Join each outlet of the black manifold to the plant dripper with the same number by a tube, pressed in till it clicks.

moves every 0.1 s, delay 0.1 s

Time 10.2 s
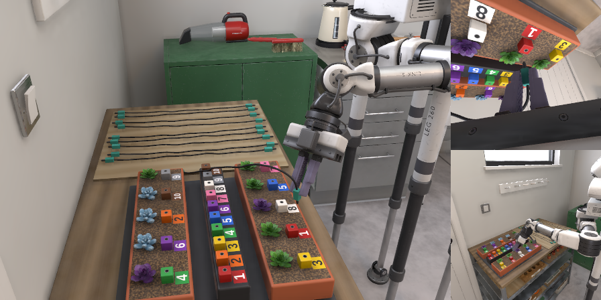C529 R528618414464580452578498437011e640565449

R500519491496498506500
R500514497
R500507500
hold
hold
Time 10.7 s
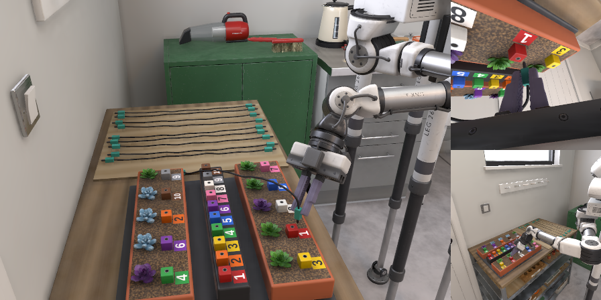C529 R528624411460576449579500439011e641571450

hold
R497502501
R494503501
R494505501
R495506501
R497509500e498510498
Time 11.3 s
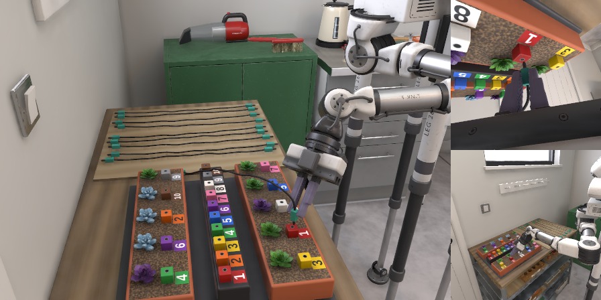C529 R526626412460576449579500439011e639572448

R499512500501500500500
R500517500502499499500
R500523500503500498500
R500523500
R500524500
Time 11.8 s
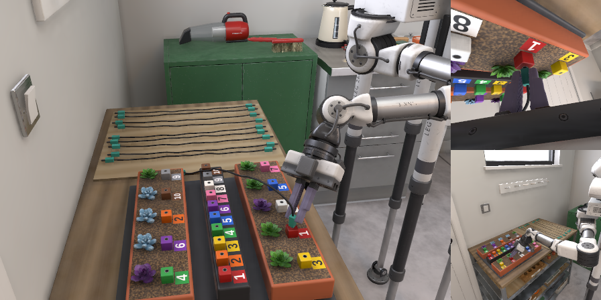C529 R526630412460576448579500439011e639576448

R500518500
R500514500
R500506500502499498500
R500499501501499499500
R500498501
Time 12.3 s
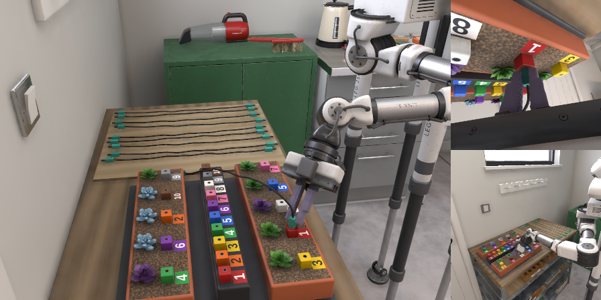C529 R526630412460576448579500439011e639575448

hold
R500497501500500500500
hold
R500497501500500500513
hold
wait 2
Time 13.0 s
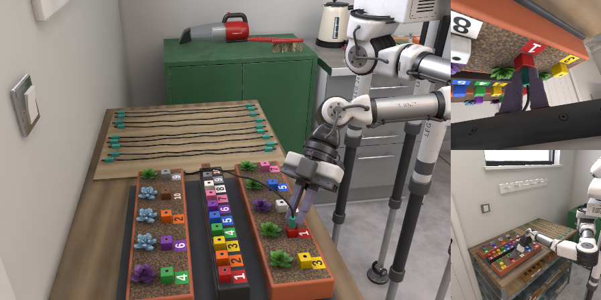C529 R525629412461576449579500439016e639575448

hold
hold
hold
R503497503
R505492506
R507483511501499500500
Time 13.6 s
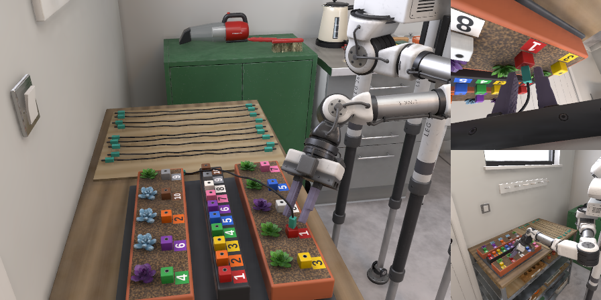C529 R526628413461576449580500439024e639574448

R508476514504496500500
R503475517507492501500e499486500
R495477519510489501500e487489493
R485485523512487501500
R477493526513486501500
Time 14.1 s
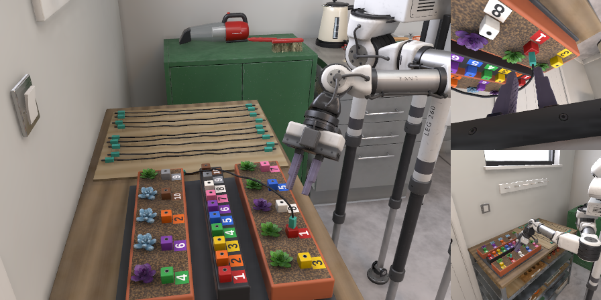C529 R527616421466582453586507450024e639568449

R472499528513486501500
R470501530513486501500
R470502530513486501500
R469502530512486501500
R469502530512486501500
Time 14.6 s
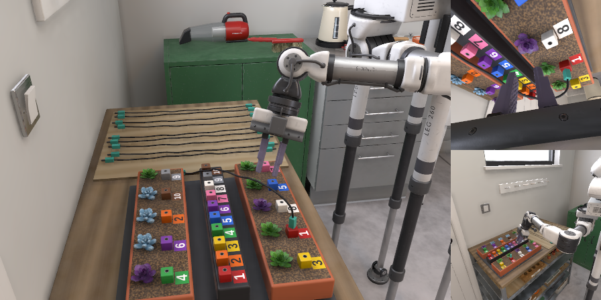C529 R511616438476592468596518480024e614565439

R469501531513486501500
R469501531513486501500
R470501530513486501500
R469502530513486502500
R469502531513486502500
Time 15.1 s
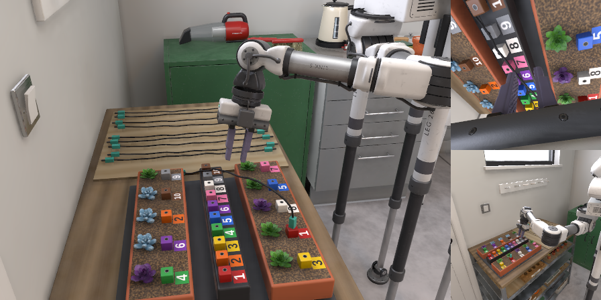C529 R495617454482597485597520510024e592567436

R469502531513486501500e463511501
R469502530513486501500e466513502
R468503530513486502500
R469504531513486502500
R469506530513486501500
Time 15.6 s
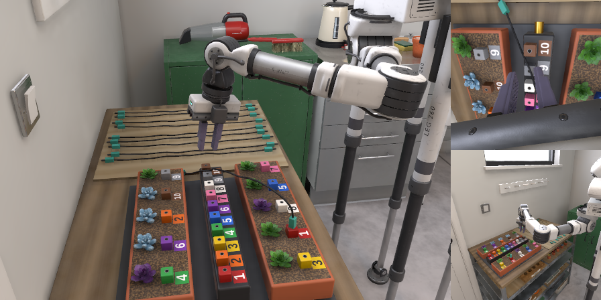C529 R479618471482598503591515539024e574573437

R470510529513486501500
R472516526512486502500
R477523523512487502500
R483528517511489501500
R488530511508491501500
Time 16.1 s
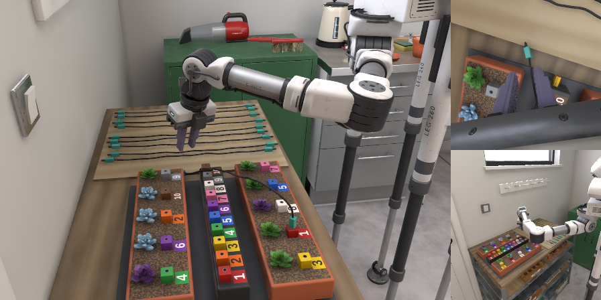C529 R466628484478595520578505562024e563583440

R493524506505495501500
R497515503502498501500
R499507500
hold
hold
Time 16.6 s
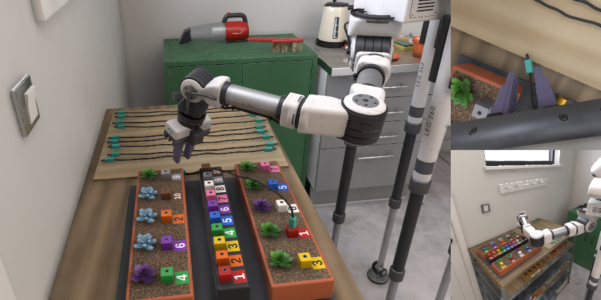C529 R464635485476594523575503566024e563588441

hold
R500507502501500500500
R499514503503500500500
R498522504503501500500
R497525504502501500500
R498521504
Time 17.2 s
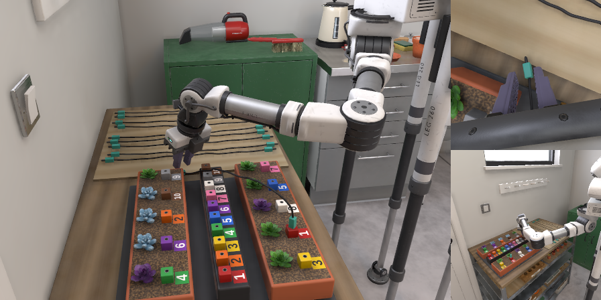C529 R463642487476593527576501565024e563591441

R499513502
R499506500
hold
R500500500
R500499500500500500476
R500499500
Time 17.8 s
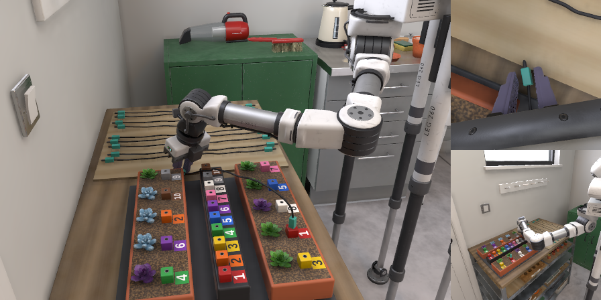C529 R463647487476593527576500565024e563594442

R500500500
hold
hold
hold
hold
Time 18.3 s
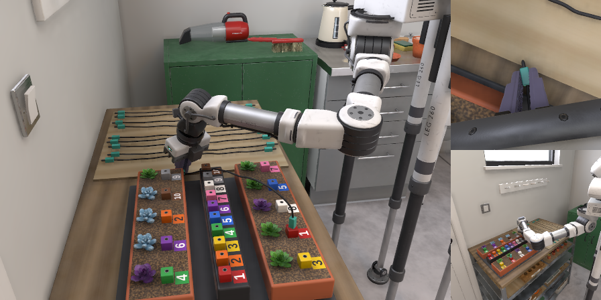C529 R463647487476593527576500565011e563594442

hold
R500492499498502499500
R501482498495504499500
R503469493491506498500
R505460487487509497500e492468499
R507456479485511496500e492462500
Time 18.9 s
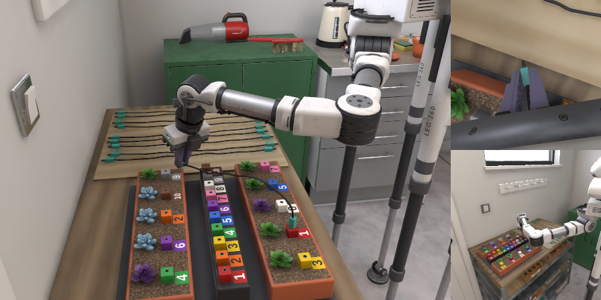C529 R464635484481597517581506558011e560585442

R509459472484511496500e498461500
R511466461484511496500e506465498
R514475454484511497500e511473497
R515483449484512497500
R516489446484512496500
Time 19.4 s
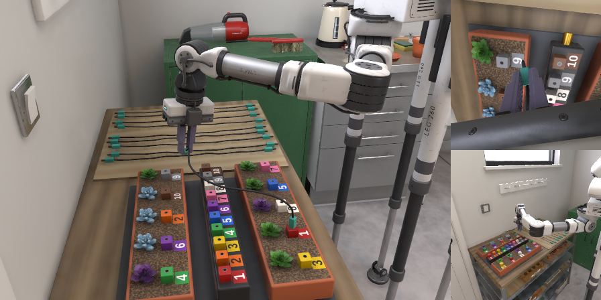C529 R469620466487599494591514539011e562570441

R516493445484511496500
R517495444483511496500
R516496444483511497500
R516497445484511497500
R516498445484511496500
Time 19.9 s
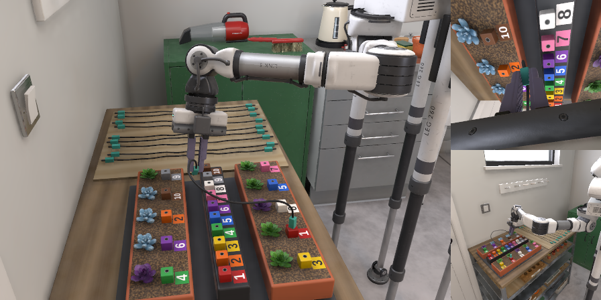C529 R478617434488593466598517512011e574561439

R516497445483512496500
R515498445484512497500e521495498
R515497445484511497500e522498498
R515497445484511497500e521499498
R515497446483511496500
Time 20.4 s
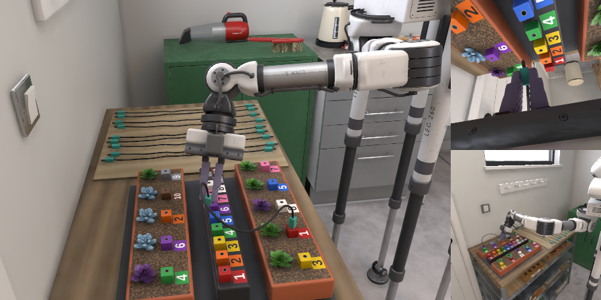C529 R485616405484580443599510487011e585558438

R514500449483511496500
R512504454485511497500
R509513465488510498500
R506520477490507498500
R503520489494504499500
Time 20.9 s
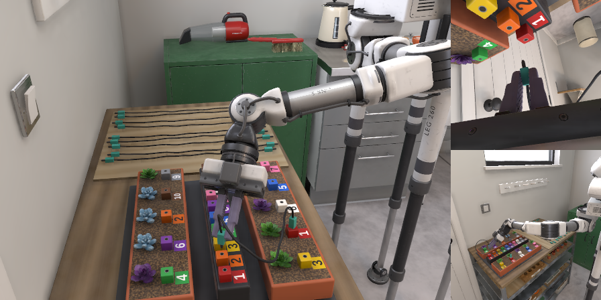C529 R491620384476565428595500468011e593560437

R500515497
R500507500
R500503500500500500500
R500500500
hold
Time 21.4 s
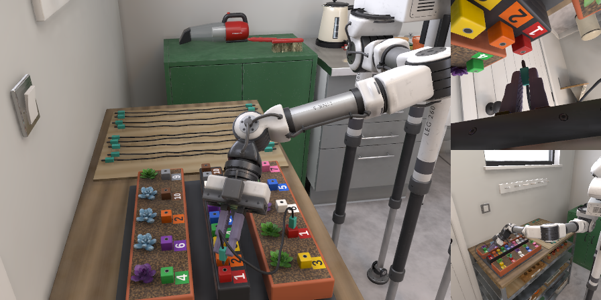C529 R491624383475564427594499467011e593562436

hold
hold
R501503500
R502506499
R502509499
R501511499
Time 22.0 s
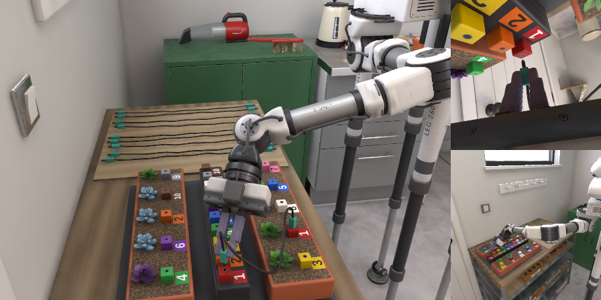C529 R491626383475564427594499467011e593563436

R500515500
R500519500501500499500
R500525500503500499500
R500530500504500499500
R500531500505500498500e499515499
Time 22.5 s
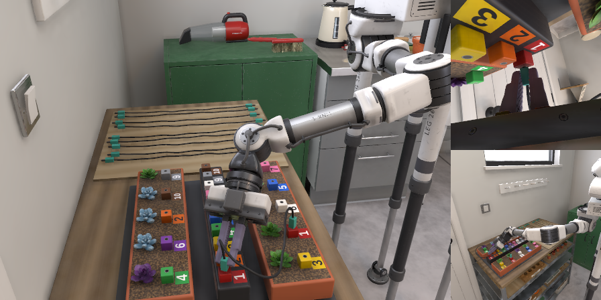C529 R491631383474563426594499467011e592566436

Re499514499
R500523500505500497500
R500515500504500497500
R500506501503500498500
R500498501502500499500
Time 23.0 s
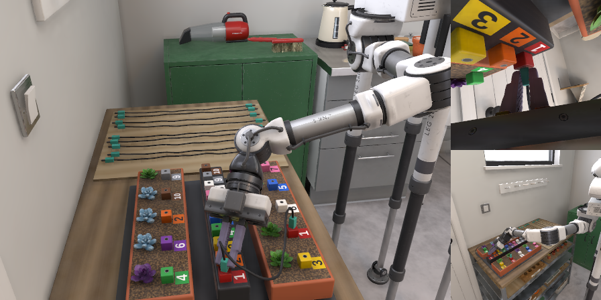C529 R491631382474563426594499467011e593568436

R500496501501500499500
hold
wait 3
R500496501499500500513
hold
hold
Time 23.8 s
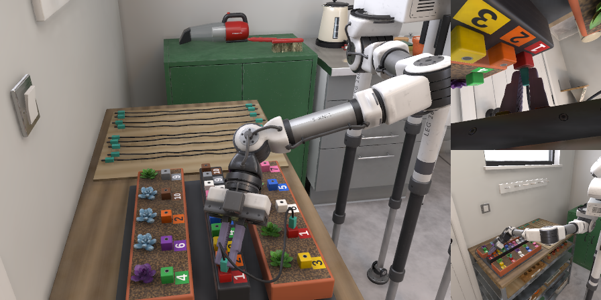C529 R491630382475564427594499467011e593566436

hold
hold
hold
R502501502
R503496506
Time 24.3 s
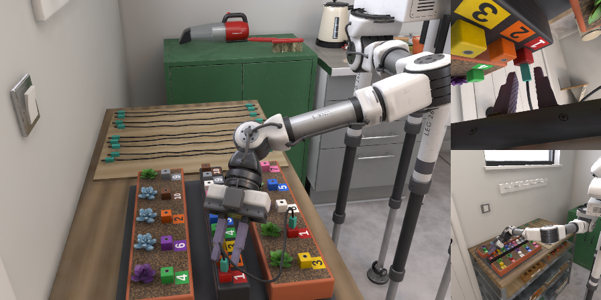C529 R491629383475563427594499467024e593566436

R504487511501500499500
R505477515503501497500
R504468518505504494494
R505462520508505491500
R505460525510506489500
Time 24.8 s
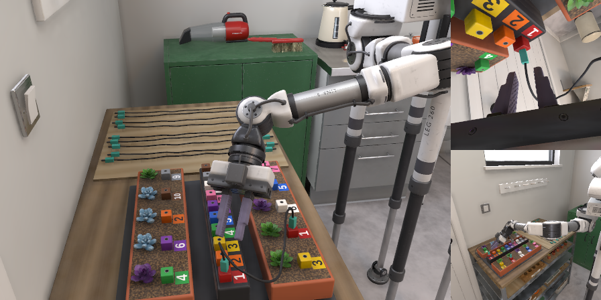C529 R494616391477570432592493462021e596554438

R504463532512507487500e500473508
R504472539512508486500e499490503
R505481546512508486500e496495502
R506489551512508486500e493500500
R507493554512508485500e490505498
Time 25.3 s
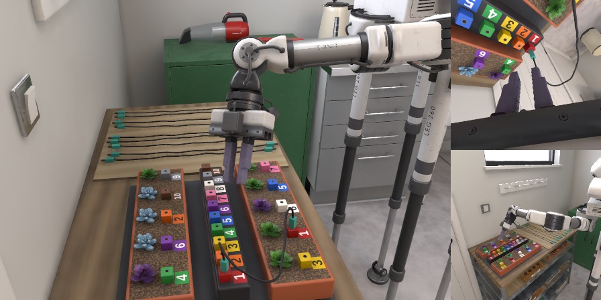C529 R497603409487585448584482449018e596547440

R507498555512508485500e487504498
R507500555512507486500
R507500556512507486500
R507500556512507486500
R507501556512508485500
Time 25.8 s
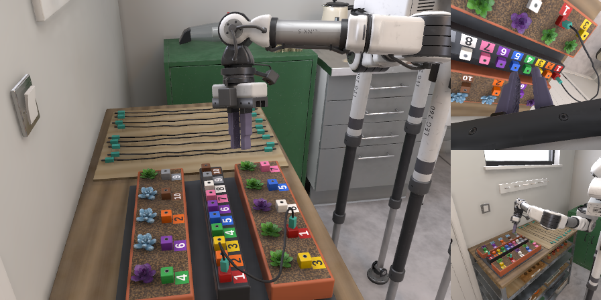C529 R502601441506595470568474432018e587546441

R507502555512508485500e477492505
R507503555512507486500e475493506
R508504555512507486500
R508506555512507486500
R508507554513507486500
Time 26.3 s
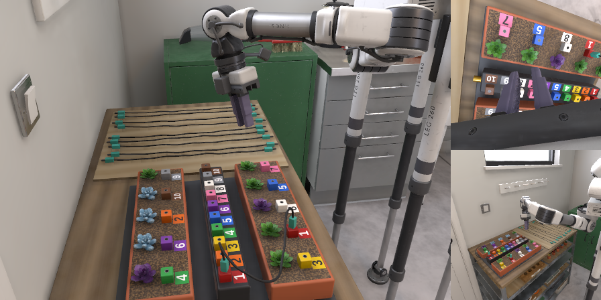C529 R506602467525596485552474419018e577544443

R507509554512508486500
R507512553512508486500
R507516551512508486500e466507510
R507520548512507486500e468503512
R507525545512507486500e466513511
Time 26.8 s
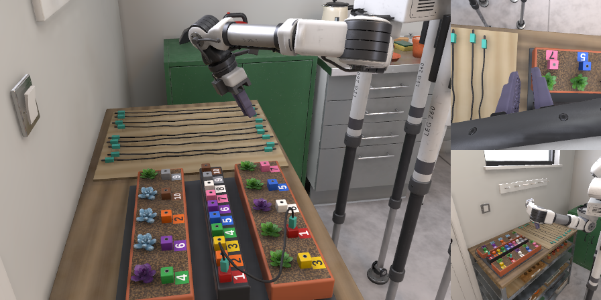C529 R511609497551586501532482407018e557549447

R507531541512508486500e466522510
R507536536512508486500e467519513
R507538532512507487500e468519515
R508538526510506488500e473526512
R509538520508505490500e479534508
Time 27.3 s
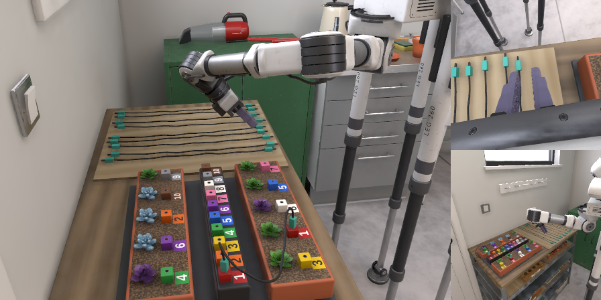C529 R515627515571570508516495401018e540560454

R508532513506504494500e488529504
R506521506503502497500
R503511501
R501504500
hold
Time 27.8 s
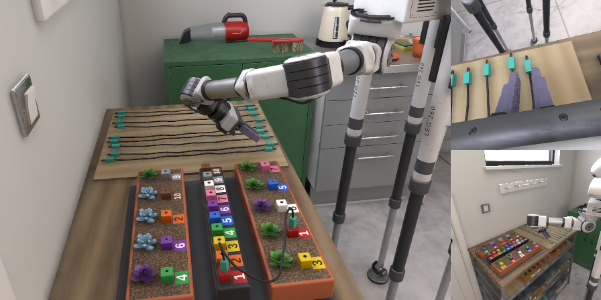C529 R518638518576564509512500401018e536569455

R500500500
hold
R503503500
R508508500500501500500
R514514500
R518520501
R516520501
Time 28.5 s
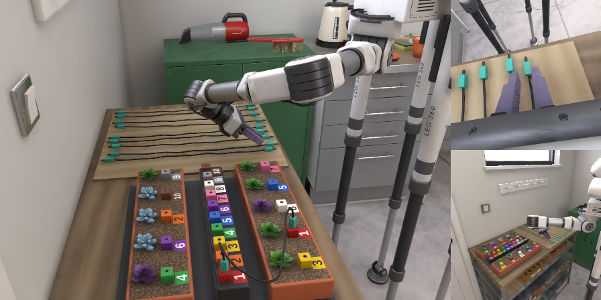C529 R522642518576564508511499401018e538572454

R511514501
R506507500
hold
hold
R500500500500500500482
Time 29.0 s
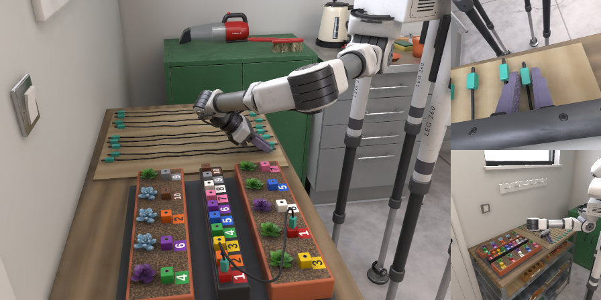C529 R526647519576564508511500401018e539574453

hold
hold
hold
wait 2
R499492500499499502500
R497483498497498505500
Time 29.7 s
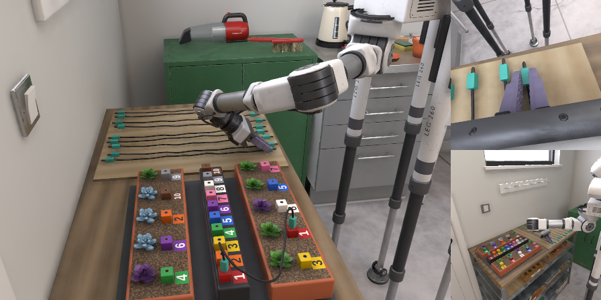C529 R526647519576564508511500401011e539574453

R494469494494496510500e514464494
R492459489493494513500e520455494
R488452484492493515500
R485451480491493515500
R482453475490493515500
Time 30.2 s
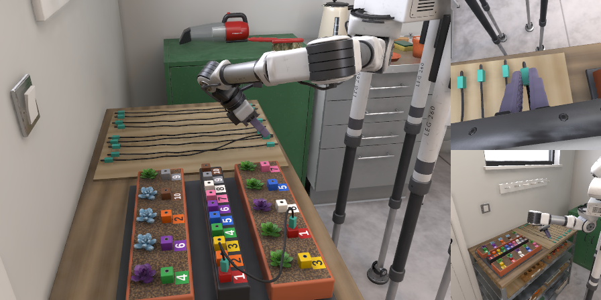C529 R522630514562578507520493402011e548557450

R480456471490493515500e530469497
R476461466490493516500e528483494
R473467461491493516500
R471475456491493515500
R469481453490493516500e518501494
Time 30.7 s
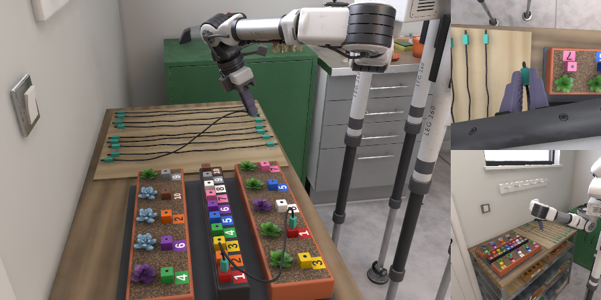C529 R509607496534594498538484409011e566541447

R467486451490493516500e514507493
R467491449490493516500
R466495449490493516500
R466497449489493517500
R466500448489492517500e505516492
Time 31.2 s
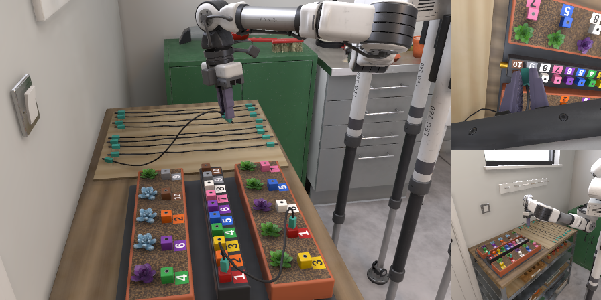C529 R491601470507598484555483418011e572542445

R466501447490492516500e503521491
R465504448490493516500
R466505449490493517500
R467510450490493517500
R469516452490493517500
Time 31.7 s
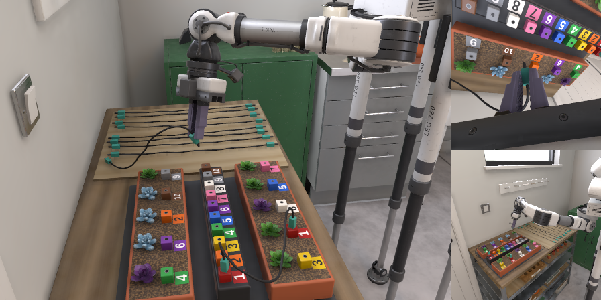C529 R473602443482592466570488430011e572550442

R472526459490494516500
R477535467490494515500
R485540478492495513500
R491540488494496510500e499526495
R496530496496498506500e500522496
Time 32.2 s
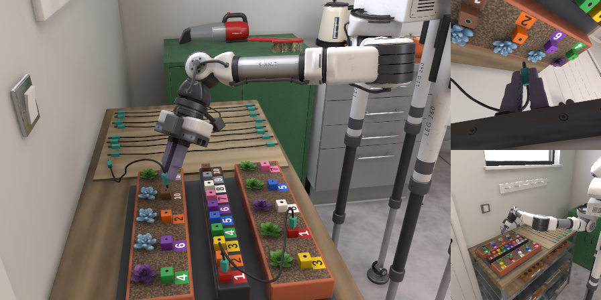C529 R462617425464579450579497439011e572561439

R498519500
hold
R500503501
hold
hold
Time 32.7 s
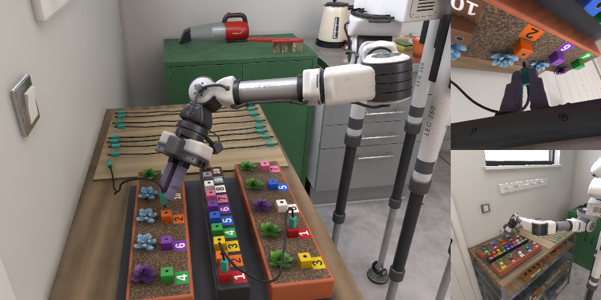C529 R461624425462576447580499440011e572565439

R500503500
R501506499
R501509499
R501510500
R500514500501500500500
R500519500502500499500
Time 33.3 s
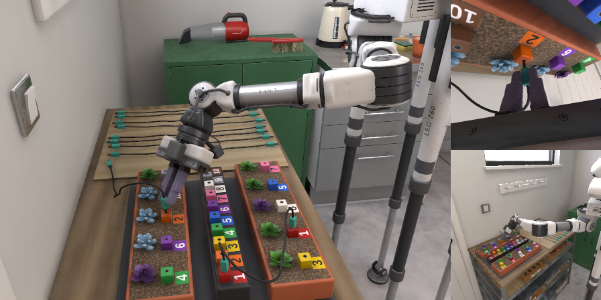C529 R461628425462576447580499440011e571567438

R500524500
R500529500503500498500
R499530500504500497500
hold
R500522500
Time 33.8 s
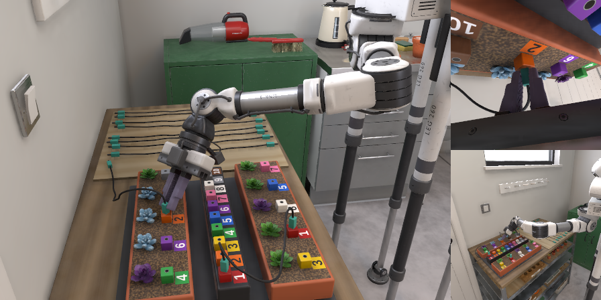C529 R461630425461575447580500440011e571569438

R500515500503500497500
R500507500502500498500
R500499500501500499500
R500497501
hold
